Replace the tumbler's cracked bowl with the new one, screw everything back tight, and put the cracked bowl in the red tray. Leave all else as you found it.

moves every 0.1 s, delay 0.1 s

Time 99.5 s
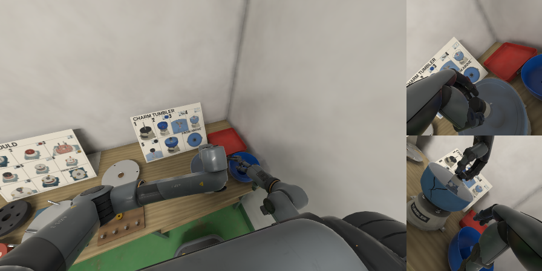C549 R549658322493594533451468581096t517487622i529606623m506607625r487540567e579603202 L504640335500600500510500400034t516478623i526427625m506428624r487459558e424604278 E486549

L497500500500557499500i500499500m500498501r500501506e455469503
L499499500499557499500r500500504
L500499500499555499500r500500503
L500498500499551498500
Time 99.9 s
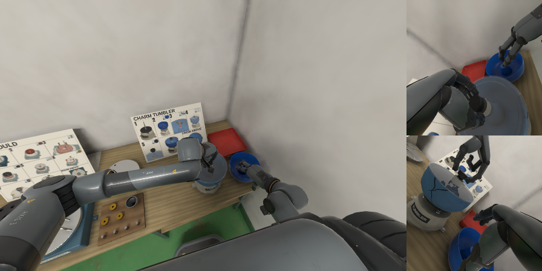C549 R550657322493594533451468581096t517487622i529606623m506607625r487540567e580602202 L504641334498600500433499426037t517480623i526426625m506426625r487460565e406592280 E486549

L499498501499547498500
L499498502500544498500
L499499502500543499500
L500499501499545499500
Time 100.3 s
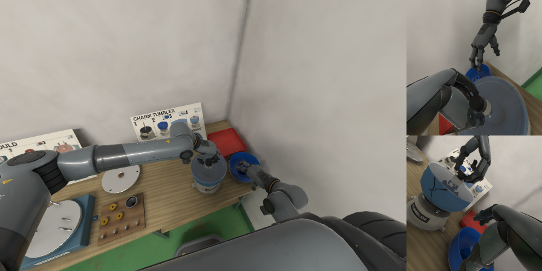C549 R549657322493594533451468581096t517487622i529606623m506607625r487540567e579602202 L504641335499600500403499478037t517480623i526426625m506426625r487460566e404575287 E486549

L502498501499550499500
L502498500499555499500
L502499500499557499500
L502499500499557500500
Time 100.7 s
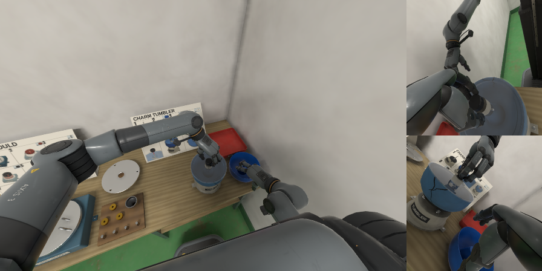C549 R549657322494594533451468581096t517487622i529606623m506607625r487540567e579602202 L503640335500600501418500557038t517480623i526425625m506426625r487460566e417574294 E486549

L502499500499557500500e565491513
L502499499500553500500t500498501i500504500m500504500
L501499499500540501500t500492501i500501500m500509500
L500500499500525501500t500499500m500501500
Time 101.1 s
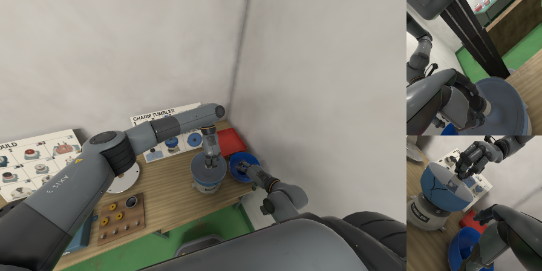C549 R549658322493594533451468581096t517487622i529606623m506607625r487540567e579602202 L504640335501600500482500598035t517479624i526427625m506428625r487460566e441572299 E486549

Lt501497499i500502500m500500499r500500499
L498500500500495501500t501495498i500504499m500501498r500500497
L498500500500472501500t501491498i500506499m500504498e472502500
L498500500500453500500r500500497
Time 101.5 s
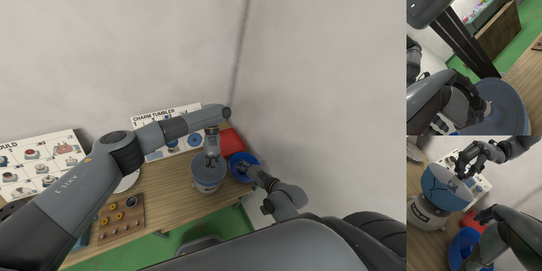C549 R549658322493594533451468581096t517487622i529606623m506607625r487540567e579602202 L504640335500600500487500599029t517474623i526428624m506429624r487460564e447571299 E486549

L498500500500444500500t501491498i499507499m500506499r500500497e439506493
L499500499500443500500r500500497
L499500499500443500500m500507499r500500497
L499500500500444499500r500500497e448498482
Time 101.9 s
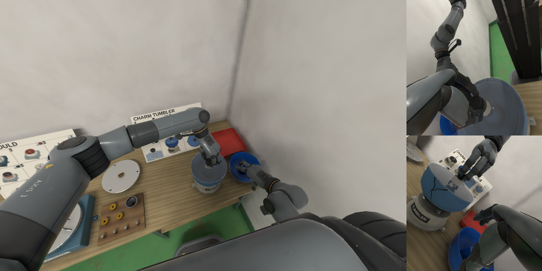C549 R549657322493594533451468581096t517487622i529606623m506607625r487540567e580602202 L504640335499600501420498560026t517472623i526429624m506430624r487460561e425573297 E486549

L499500500500448499500
L499501500500454499500m500505498r500499498
L500501500500456499500e476510483
L500501500500456500500e483525480
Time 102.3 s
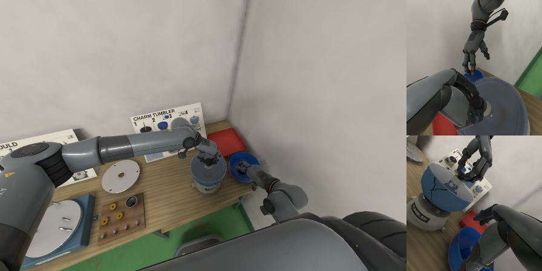C549 R549658322493594533451468581096t517487622i529606623m506607625r487540567e579602202 L504640335499600500400499491026t517473623i526429625m506431624r487459558e407572290 E486549

L500501500500456500500m500504499r500499499
L501501500501452500500
L501502500501446500500
L501502500501443500500
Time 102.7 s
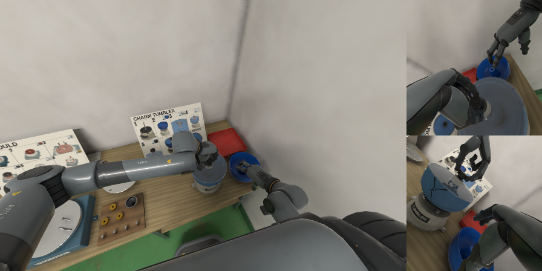C549 R549657322493594533451468581096t517487622i529606623m506607625r487540567e579602202 L504640334499600499429499430026t517473623i526430624m506431624r487458557e403584283 E486549

L501501501501443501500
L501501502501443501500
L501501502501444501500e549520505
L501501501500456501500
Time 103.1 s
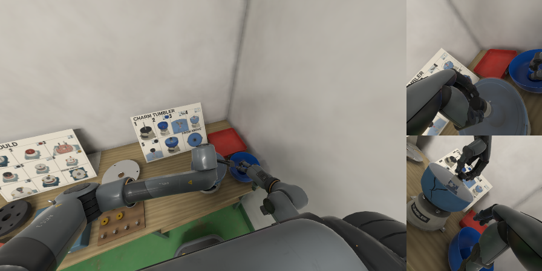C549 R549657322493594533451468581096t517487622i529606623m506607625r487540567e579602202 L504640335501600500504500400026t517474623i526431624m506432624r487458557e417601279 E486549

L501501501500472501500t501491498i500503499m500502499r500499500
L500501501t501497500i500501500m500501500
L499501501500501501500t501500500i500499500m500499500r500501500
L499501501500523500500t501501500i500498500r500501500e476489503
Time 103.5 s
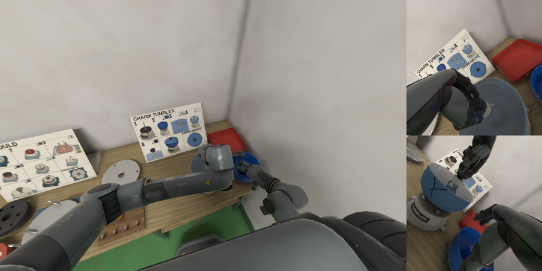C549 R549657322493594533451468581096t517487622i529606623m506607625r487540567e579602202 L505640335500600500537500407028t516475623i526431624m506431624r486457557e429604279 E486549

L499501501500544500500t501501500i500498500m500498500
L498500500500554499500t500502500i500497500m500498500e450474500
L497500500500556499500m500498500
L498499500500557499500m500498500
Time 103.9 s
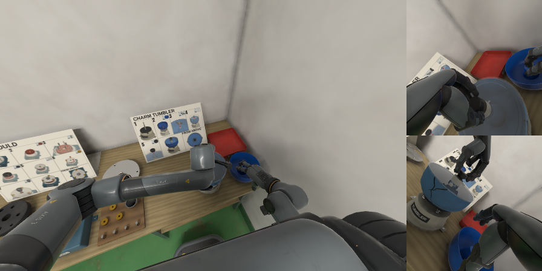C549 R549658322493594533451468581096t517487622i529606623m506607625r487540567e579603202 L504640335499600500475500403033t517478623i526428624m506429624r487458557e414597280 E486549

L500499500500557499500t500501500r500500501e471458509
L500498500499552498500t500502500m500498500r500501505
L499498501499547498500i500499500r500501505
L499498502499544498500r500501506
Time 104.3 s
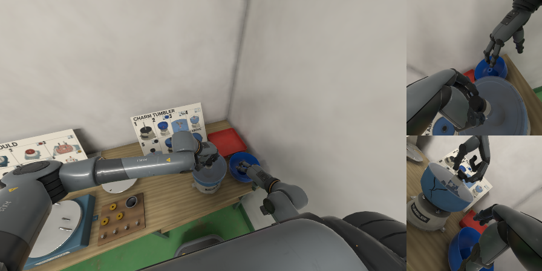C549 R549658322493594533451468581096t517487622i529606623m506607625r487540567e579602202 L504641334499600500413499450036t517479623i526427624m506427624r487459560e403581284 E486549

L499498502500542499500
L501498501500541499500r500500503
L502499501499545499500
L502498500499550499500
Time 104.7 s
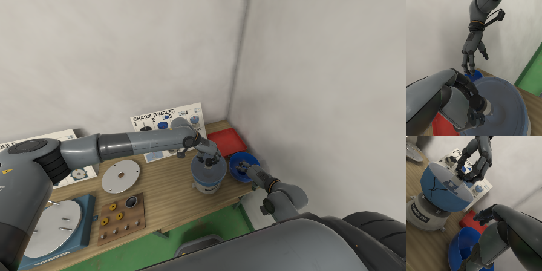C549 R549658322493594533451468581096t517487622i529606623m506607625r487540567e579603202 L503641335499600501400499510037t517480623i526425624m506426624r487460565e407569291 E486549

L501499500499554499500
L501499500499556500500
L502499500499557500500
L503499500500557500500e564492510
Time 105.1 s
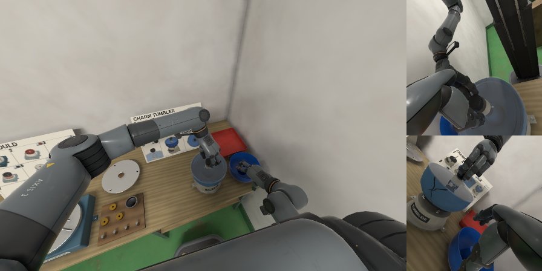C549 R549658322494594533451468581096t517487622i529606623m506607625r487540567e579603202 L504640335500600501437500578037t517480623i526425624m506426624r487460565e426573297 E486549

L502499499500548501500t500495500i500499500m500499500r500500502
L501499499500534501500t500490500i500499500
L499500499500518501500t500498500i500501500m500501500r500500501
L499500500500505501500t501497500i500505500m500504500r500500498
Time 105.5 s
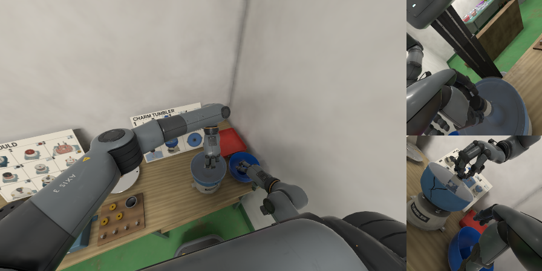C549 R549658322493594533451468581096t517487622i529606623m506607625r487540567e579602202 L504640335501600500494500600032t517474623i526425624m506425624r487460567e446570299 E486549

L499500500500486501500t500503500i500504500r500501500
L499500500500463500500i499508500m500508500r500500501e461503500
L498500500500448500500t500499500i500501500m500500501r500500501
L498500499500444500500t501493499i500502499m500501499r500499499
